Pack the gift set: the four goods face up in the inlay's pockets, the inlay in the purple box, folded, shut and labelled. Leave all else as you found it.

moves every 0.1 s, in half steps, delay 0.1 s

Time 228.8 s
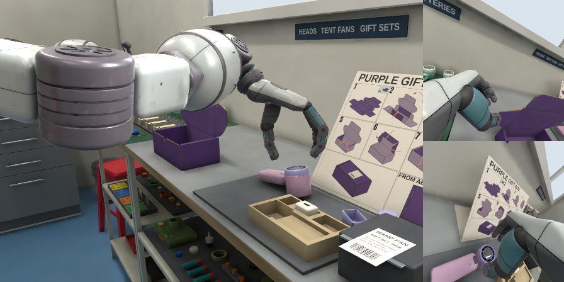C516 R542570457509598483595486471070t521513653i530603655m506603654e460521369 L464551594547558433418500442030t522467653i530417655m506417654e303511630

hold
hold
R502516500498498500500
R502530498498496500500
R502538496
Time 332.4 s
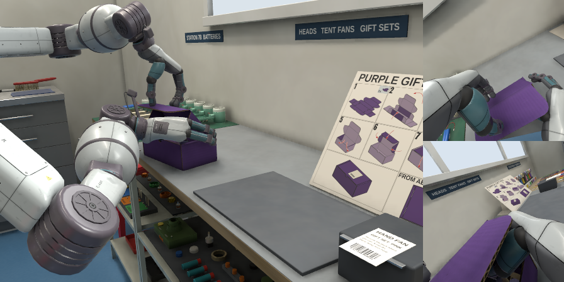C516 R487576526558545567578491438068t525513654i530602655m506601654e438580396 L462551543485598488423481438060t522482653i530401655m506402655e365502612

R518506502502500496500t492501499
R518508502
R512506501t492502499 Lt499500500
Rt491502500
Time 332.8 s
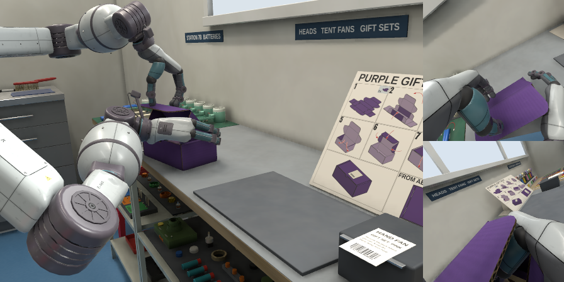C516 R490576527559543568578490438068t524513653i530602655m506601654e438580396 L462551543485598489423481438060t522482653i530401655m506402655e365502612

R504506500t491503500
Rt491503500
hold
Rt491502499
hold
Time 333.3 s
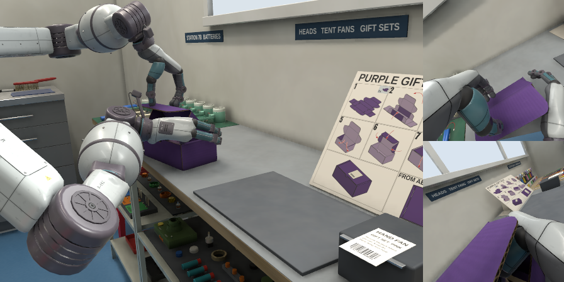C516 R490576527559543568578490438066t522516654i530602655m506601654e438580396 L462551543485598489423481438060t521482653i530401655m506402655e365502612

Rt492500499
R500506500498500498500t492499499 Lt500500499
Rt492498499
R500508500
Rt493497499
hold
R496502500t493496500 Lt501500501
R490498501t493495500
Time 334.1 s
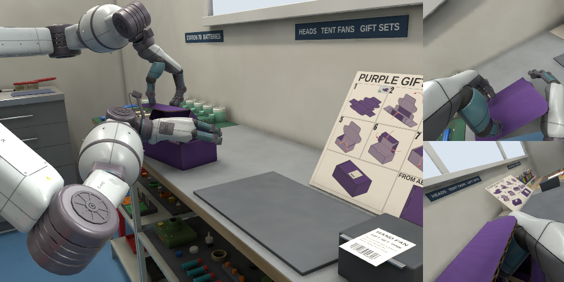C516 R491576527559543568578490438064t521517653i530602655m506601654e438580396 L462551543485598489423481439061t521483652i530401655m506402655e365502612

R484496499 Lt501499501
R480498500496500500500t495494500e504498504
R478500500494500502500
R478502502494500504500t496494499
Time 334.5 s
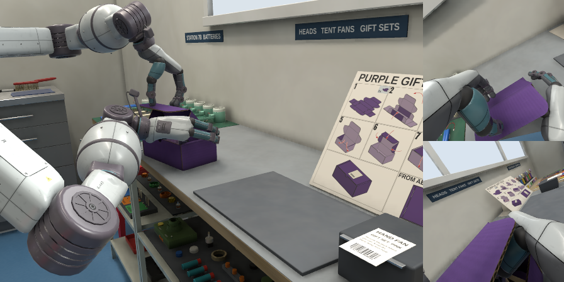C516 R488575526560544567578490438066t519515653i530602655m506601654e439580396 L462551543485598488423481439060t521482653i530401655m506402655e365503612

R480504502494498504500t496495499
R484506501494498504500t497496499
R490510501
R494514500t497497500
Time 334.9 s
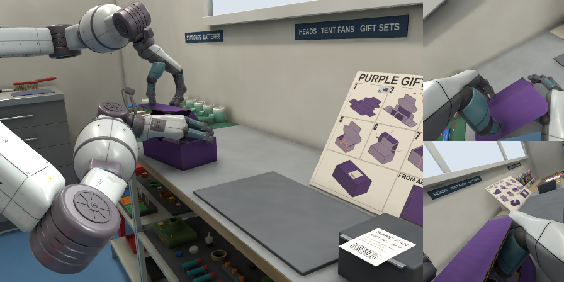C516 R484575527558547566578490438068t520513653i530602655m506601654e438580397 L462551543485598488423481439060t521482653i530401655m506402655e365503612

R498518500
R500520502
R500520502
Rt491496500
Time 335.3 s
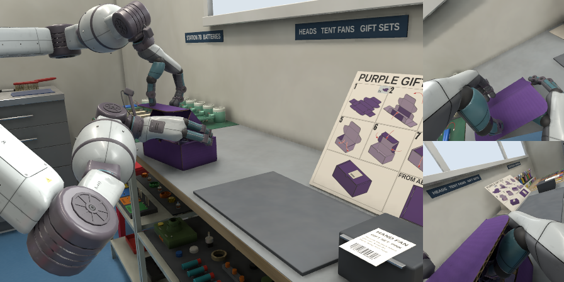C516 R484577526557547567579491439067t525514653i530602655m506601654e437581396 L461551543485598489423481439060t522482653i530401655m506402655e365503612

Rt489496500
Rt487496500
Rt486496499
R502514504496502498500t485496499
hold
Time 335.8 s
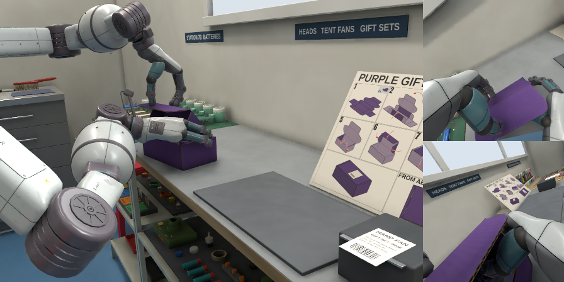C516 R484577526557547567579492439067t526515654i530602655m506601654e437581396 L461551543485598489423481438060t522482653i530401655m506402655e365503612

Rt484496498 Lt500501500
Rt483496498
L502502502
Rt482496498 Lt500500499
Rt482496498
R502516504t481496498
R506516503 Lt499500500
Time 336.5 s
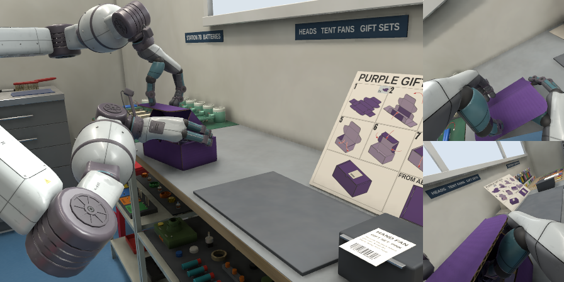C516 R484576526558547567578492438067t524514653i530602655m506601654e437581397 L461551543485598489423481438060t522482653i530401655m506402655e365503612

R510516505t481496498
R512516505496500496500t481497498e506494501
R515518507
R517520507
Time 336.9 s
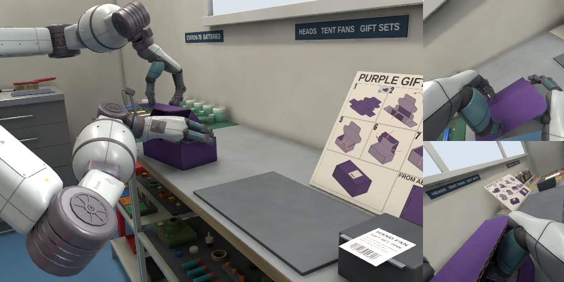C516 R485576527557546568579493439069t521512653i530602655m506601654e438580396 L461551542485598489423481438060t521482653i530401655m506402655e365503612

R519520506t483500498 Lt500500501
hold
Rt483502498
hold
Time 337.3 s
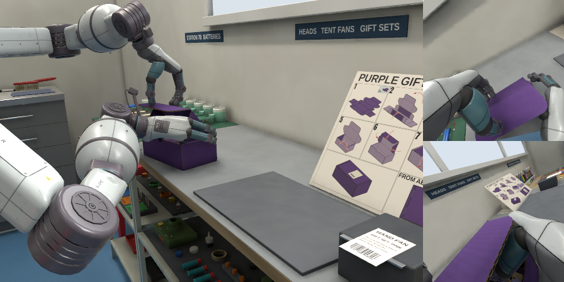C516 R487576527557546568579493439070t521512653i530602655m506601654e438580397 L461551543485598489423481438060t521482654i530401655m506402655e365503612

Rt483503498
Rt483503498
hold
Rt484504498
hold
Rt484504498 Lt500500499
hold
Rt485504498
Rt485505498
R506518501t485503498i500502500m500502500
R500512500t485499498i500506500m500506500 L506500503
R496504498t485494498i500509500m500509500 L508496505
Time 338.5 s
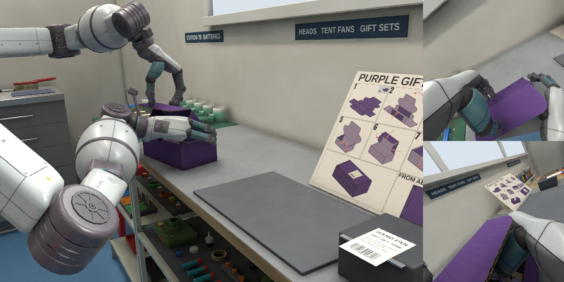C516 R487576527557546568579493439069t521513653i530602655m506602654e438580397 L461551543485598489423481438060t521482653i530401655m506402655e365503612

R490496499t485489498i500510500m500511500 L511492507498502500500t500500501
R486492499492500499500t486482498i500511500m500511500 L511490507
R486494501494500500500t489478497i500511500m500511500 L509490507500502500500
R488500503t492477495i500509500m500511500 L506490505
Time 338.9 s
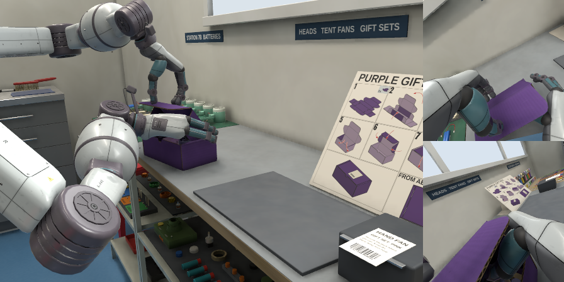C516 R485574527558547566578491438092t515503653i530615655m506615654e438580398 L463549544485598488423480439061t521483654i530401655m506402655e365502612

R492504503498502502500t495482494i500508500m500509500e503498508 L504494504
R492506503t498489496i500505500
R494502504498502502500t504497499i500503500
R494502502498502502500t510505504
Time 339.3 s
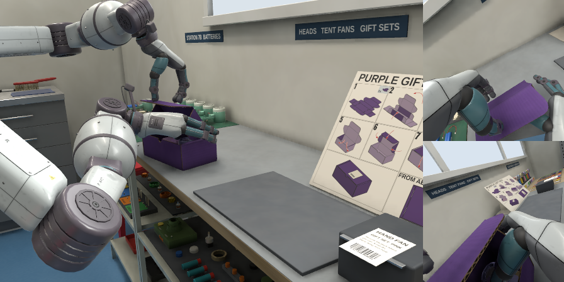C516 R483574527558548566578492437119t509483648i530625655m506625654e439580399 L464548545485598488423481440061t521483654i530401655m506402655e365501612

R494498502t510508505 Lt500499499
R494500500500502502500
R494500502500502502500t504504502
R494502502500502504500t502501501
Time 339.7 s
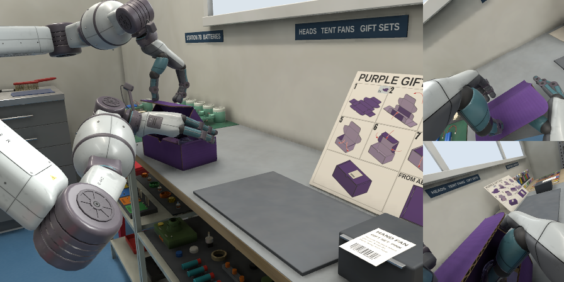C516 R482574527558550565577493436116t520490652i530626655m506626654e438581401 L464548545485598488423481440060t521482653i530401655m506402655e365501612

R494500502500502504500
R494502500 Lt500500501
R494502502500502502500
R494502502500502502500 Lt500501501
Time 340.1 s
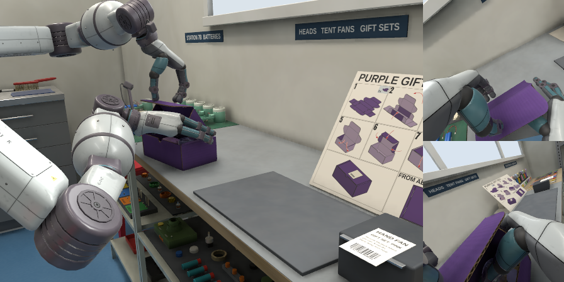C516 R481575528558551564576495435116t522490653i530626655m506626654e438582403 L464548545485598488423481440060t521482653i530401655m506402655e365501612

R494500502500502504500 Lt500501500
R494500500500502504500
hold
R498500500
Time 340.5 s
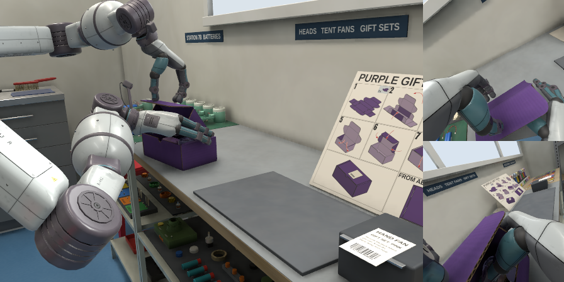C516 R480575528557552563575497434116t522490653i530626655m506626654e437583404 L464548545485598488423481440060t521482653i530401655m506402655e365501612

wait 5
R500506502498500502500
R500512502495500506500
R500516502493500509500
R500514502493500509500e504496506
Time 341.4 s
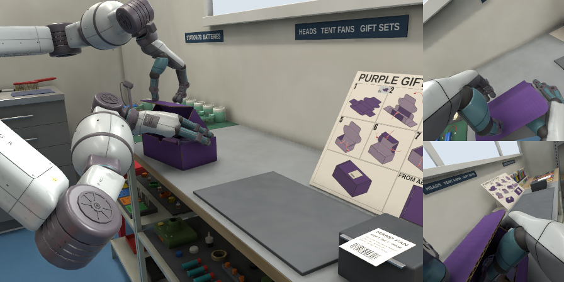C516 R480576528556555562575498434116t522490653i530626655m506626654e437583405 L464548545485598488423481440061t521483653i530401655m506402655e365501612

R500514502495500506500
R502512500495500506500
R500510500
hold
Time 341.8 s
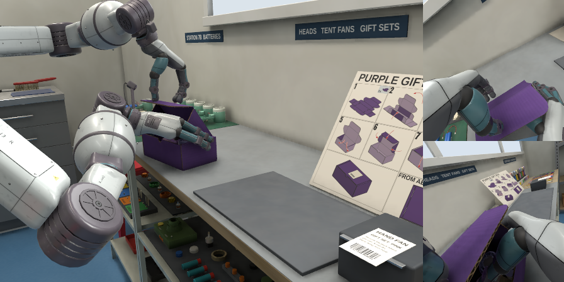C516 R479579529553559560576499434116t522490653i530626655m506626654e437583406 L464548545485598488423481440061t521483653i530401655m506402655e365501612

hold
hold
R504500498 Lt500499500
R506500496502500498500
R510500495
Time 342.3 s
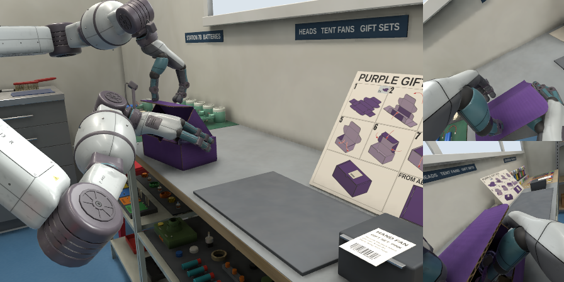C516 R480579528553560560576499435116t522490653i530626655m506626654e437583406 L464548545485598488423481440061t521483653i530401655m506402655e365501612

R510502497502500498500 Lt500499499
R512500499504500496500
R512502501504500496500
R512500501504500496500t500501500
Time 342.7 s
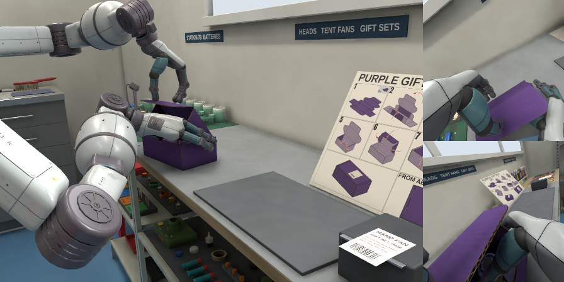C516 R482579528554557561576498435117t522489653i530626655m506626654e437583404 L464548545485598488423481440060t521482653i530401655m506402655e365501612

R512500499504502496500 Lt500501500
R514502499504502496500 Lt500501501
R514502501504500496500t500502501e503494494
R514502501504500496500t500503501
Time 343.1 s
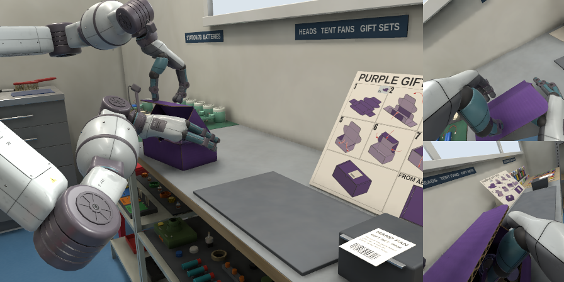C516 R485579528556554563575498434118t521488652i530626655m506626654e437583403 L464548545485598488423481440060t521482653i530401655m506402655e365501612

R512502499504500496500
R508502499502500496500t500504501
hold
Rt500504501
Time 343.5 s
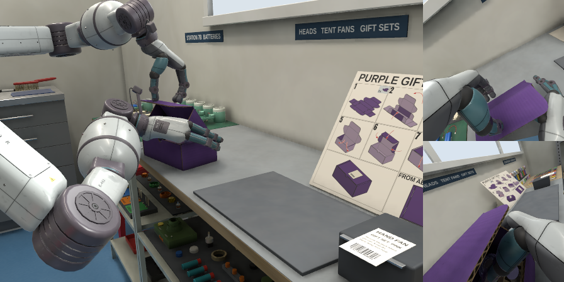C516 R486579528557552564576497435117t522489653i530626655m506626654e437582402 L464548545485598488423481440060t521482653i530401655m506402655e365501612

hold
hold
hold
Rt499502500
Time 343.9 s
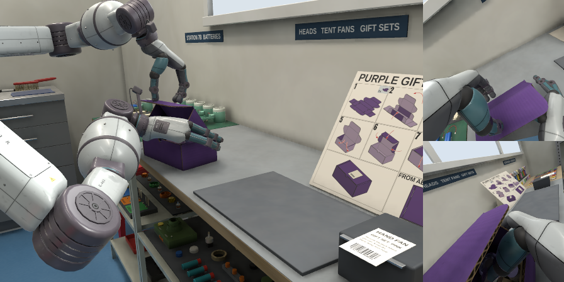C516 R486579528557552563575497434115t522491653i530626655m506626654e437582402 L464548545485598488423481440060t521482653i530401655m506402655e365501612

hold
hold
R494494500502500498500i500497500m500496500
R486488503504500496500i500494500m500493500
R482486501506500496500i500491500m500490500
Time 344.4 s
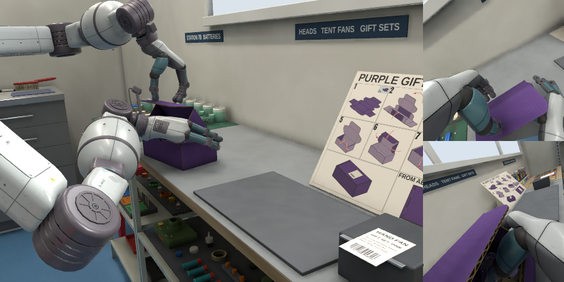C516 R486578528558551564575497434112t521492653i530624655m506624654e437582402 L464548545485598488423481440060t521482653i530401655m506402655e365501612

R484486501505500494500i500491499m500489500
R486484497505500492500i500490500m500489500
R488482495505500492500i500490500m500489500e501498494
R489486493505498492500t501499500i500489500m500489500e503496486
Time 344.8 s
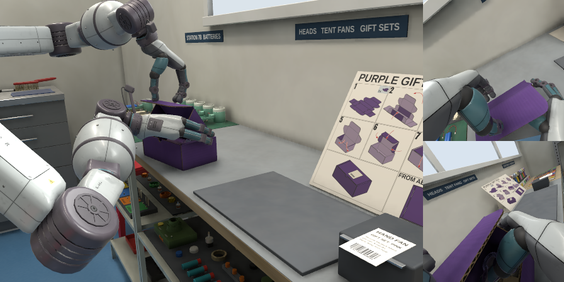C516 R483575528560546565575495434099t521492653i530612655m506611654e436583402 L464548545485598488423481440060t521482653i530401655m506402655e365501612

R493488491505496492500i500489500m500489500e502494482 Lt500500499
R495492488503496492500i500489500m500489500
R495494486501494494500i500489500m500489500
R495496486501494494500i500489500m500489500
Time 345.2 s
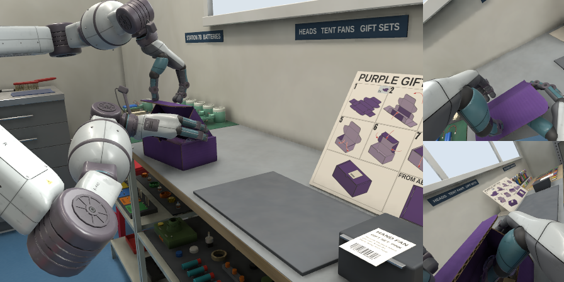C516 R481572526561540568577493436084t522491653i530596655m506595654e436582397 L464548545485598488423481440061t521482653i530401655m506402655e365501612

R497494486501494492500i500489500m500488500 Lt500500501
R497494486501494492500i500489500m500488500
R497496486501492492500i500488500m500489500
R495496488501492492500i500499500m500495500
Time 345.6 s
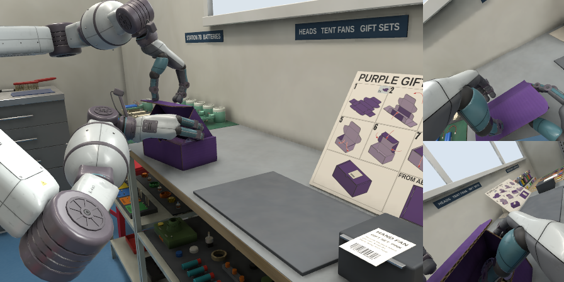C516 R480571523560537571578489439073t522491653i530586655m506583655e436581393 L464548545485598488423481440060t521482653i530401655m506402655e365501612

R495494486501494492500t500505501i500497499m500500499
R495494488501494494500t500515502i500493497m500499498 L500502500
R495494486501494494500t500526503i500485495m500494497 L498506498
R497496486501494492500t501533501i500480494m500491497e503484470 L496508496
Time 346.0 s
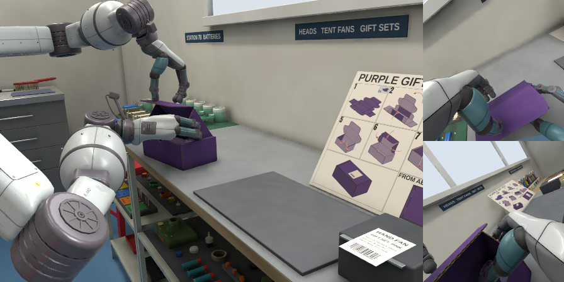C516 R479570521559534574581486442060t522500654i530581654m506579653e436580387 L464548545485598488423481440061t521482654i530401655m506402655e365501612

R495496486501492492500t501526500 L496508496
R497494488501494492500t501517498i500488496m500494498 L496504498
R495496490501494494500t501524492i499479497m501478498 L496506496
R498496494503494494500i499477496 L496506496t500500499
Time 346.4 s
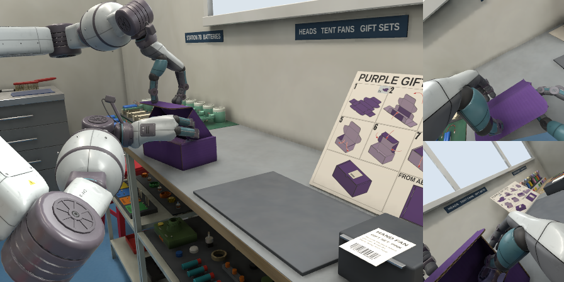C516 R479569518557529577582482446010t523534653i530562650m506567651e436576380 L463550544485598488423481440060t521482654i530401655m506402655e365502612

R500498498503494492500t500512495i499482497m501485499 L496506496
R500500500501494492500t498503502i500521503m500517503 L496506498
R500502502501496492500t498504502i501527502 L496506498t501500500
R502502502501496494500t498505502i504528502m499518503 L496508498
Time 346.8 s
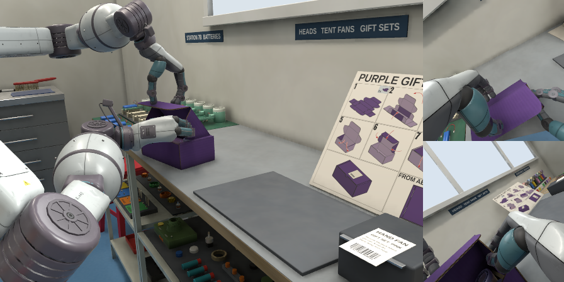C516 R478568518556525579583478449011t522538653i528571654m507567653e435575377 L462551543485598488423481440060t521482653i530401655m506402655e365503612

R502502502501496494500i503511500m499511502 L496508498
R502502500501496494500t500501500i501498500 L498506498
R502502500501496494500t501500499i500494500
R502502500501496492500i499495500m500501500
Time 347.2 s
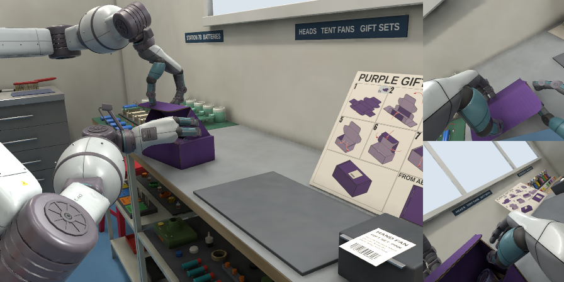C516 R479568518555522581583475450019t521539654i530581655m506577655e435575376 L462551543485598488423481440060t522482653i530401655m506402655e364503613

R502502500503496492500
R502502500503496494500 Lt499501501
R502502500501496494500
Re505492494
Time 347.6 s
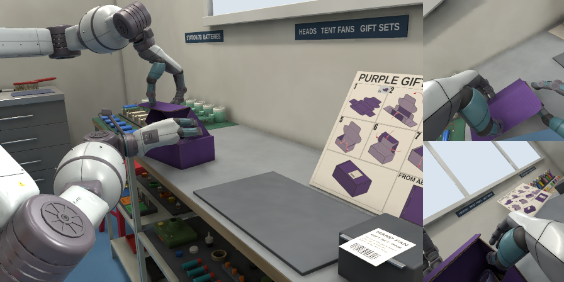C516 R479569518554518582583472452019t522538653i530577654m506577654e435575374 L462552543485598488423481440061t522483653i530401655m506402655e365503612

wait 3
Lt500499500
hold
hold
R500498502t499500500i500497500m500496500
R498498504500498500500i500495500m500495500 Lt500499499
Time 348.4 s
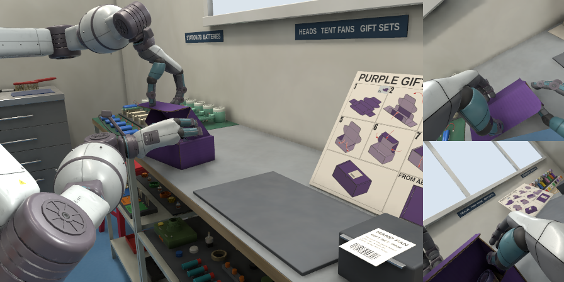C516 R479569519553518583583471453018t521538653i530577655m506577654e435574374 L462551543485598488423481440061t521483654i530401655m506402655e365503612

R496498504m500495500
R496500504i500495500m500495500
R499498506500500502500t501500500i500495500m500495500 L500500500
R499498506i500495500m500495500
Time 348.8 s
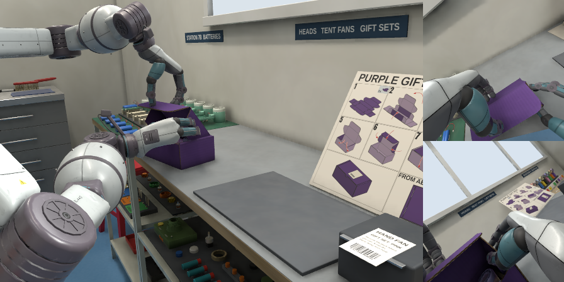C516 R478568519552518583584471454013t521538653i530572655m506571655e435574374 L462552543485598488423481440061t521483653i530401655m506402655e365503612

R499498506498500502500i500499500m500495500
R497500506t500504499i500498499m500500499
Rt501511497i500494497m500499498 Lt500499500
Rt501518494i500488495m501497497
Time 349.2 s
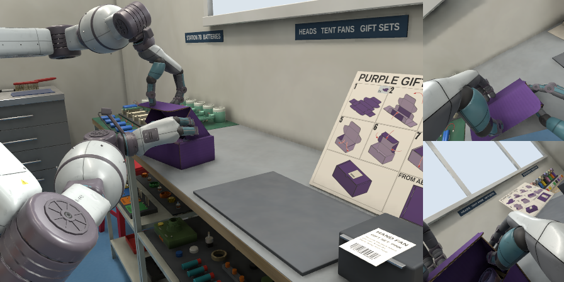C516 R478568520552519583584472454006t522542652i530569654m506567654e435575375 L462551543485598488423481440060t521482653i530401655m506402655e365503612

Rt502518495i500487495m501496498
R498498502500498500500t502516494i499485494m500496498 Lt500499501
Rt502516495i499484494
R498498500i499483493m500497499
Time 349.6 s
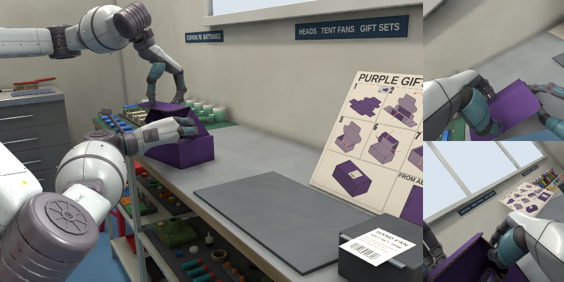C516 R478568521552519583584472454000t522546651i529569654m506563651e436575375 L462551543485598488423481440060t521482653i530401655m506402655e364503612

Rt502516494
Rt502517494i499482493 Lt501500500
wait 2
L496510504509498489500
L495522508518498478500e487504507
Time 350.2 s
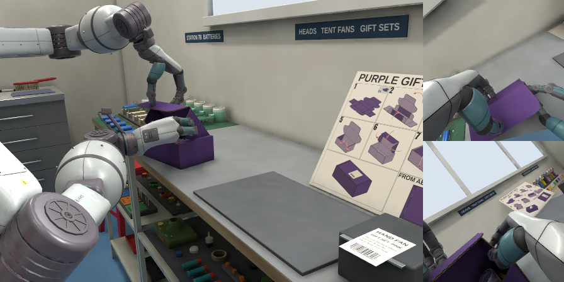C516 R478568520552519583584472454000t521546652i529568654m506562652e435575375 L462552543487599490422483439061t521483654i530401655m506402655e364503613

L495532508520498474500e483508509
L501532508516500479500t500499499
L502524504511500487500
Rt502518494m500497499 Lt499499499
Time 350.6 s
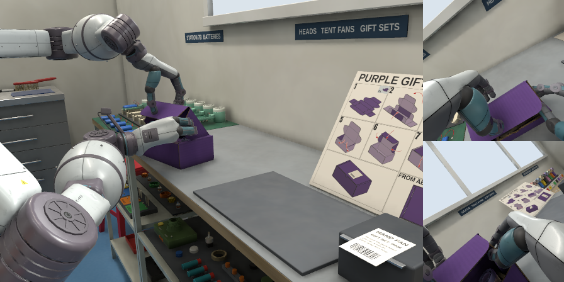C516 R478568520552519583584472454000t521546652i529568654m506562652e435575375 L462557545500600500422500438061t523483653i530401655m506402655e362505614

hold
Lt499499500
Lt498499500
Lt498499501
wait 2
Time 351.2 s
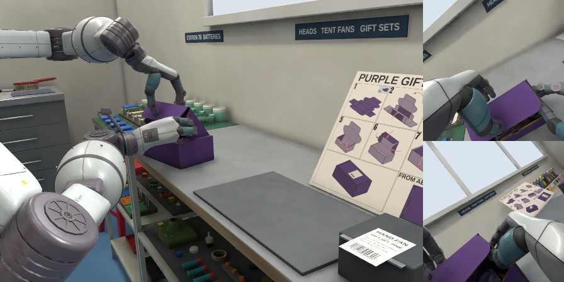C516 R478568520552519583584472454000t521545652i529568654m506562652e435575375 L462557545501600501422502438060t522482653i530401655m506402655e362505614

hold
Rt501510497i500491497m500498499
Rt500499500i500499500m500499500
Ri500501500m500501500
hold
Rt500500499i500501500m500502500
Rt500499500i500501500m500502500
Rt500495500i500505500m500506501
Rt500490501i500512500m500514502
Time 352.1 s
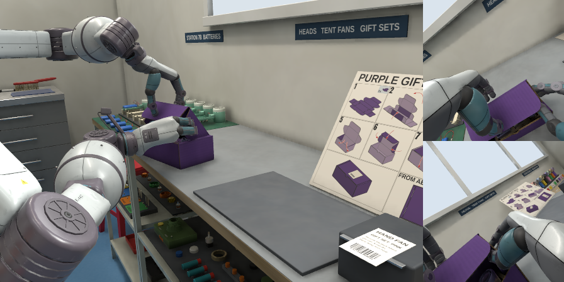C516 R478568520552519584584472454004t521543652i528571655m506564652e435574375 L462557545501600501422502438060t521482654i530401655m506402655e362505614

Ri501511500m500514502
Rt500495501i501506500m500511502
Rt500500501m500505501 Lt499499499
Rt500502500
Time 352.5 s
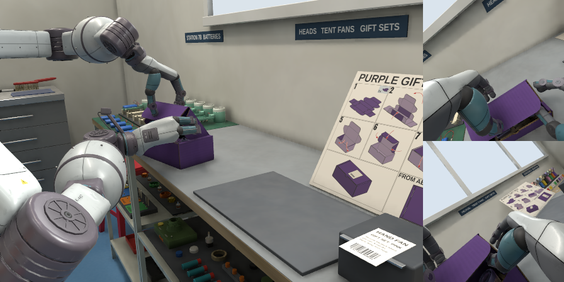C516 R478568520552519584584472454026t521534653i529581655m506579654e436574375 L462557545501600501422502438060t521482654i530401655m506402655e362505614

Ri500499500m500501500 L500502502
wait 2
Lt499498500
R491502491
R472504474e490498475
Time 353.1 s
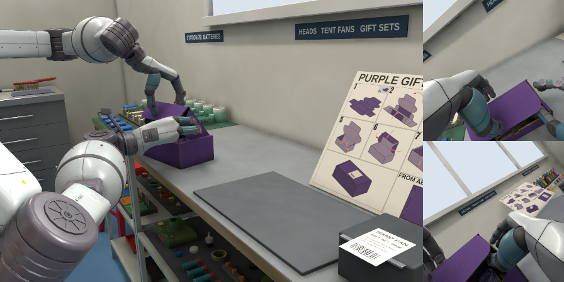C516 R477568520552519584584472454024t521536653i529580655m506580654e435574375 L462557545501600501422502438061t521483653i530401655m506402655e362505614

R466506455e486490457 Lt499498501
R481508441502500498500e485480443 Lt499497501
R513508435e490466433
R543510432500498496500e494452426
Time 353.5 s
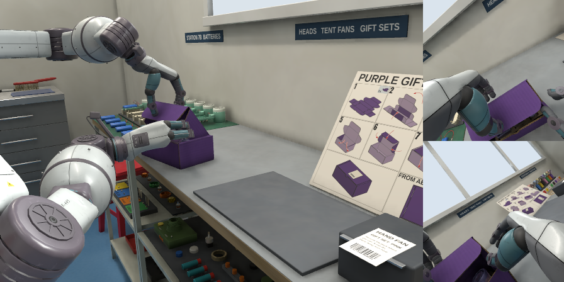C516 R473569511552518584584471454024t521536653i529580655m506580654e433573368 L462557545501600501422502438061t521482654i530401655m506402655e362505614

R564504449492494497500e507438435
R574496474480490498500e520432456
R578486498472488498500e532432475
R579486509466486499500e537432485 Lt499498499
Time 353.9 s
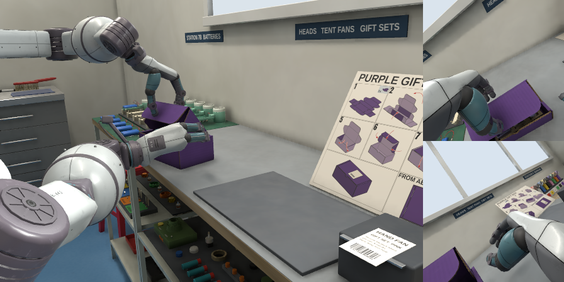C516 R487569503547526584586465463024t521536653i529580655m506580654e436558354 L462557545501600501422502438060t521482654i530401655m506402655e362505614

R579486513464486499500e538434493
R579486511464486501500e536434497
R561488509472488500500
R533494505484492501500
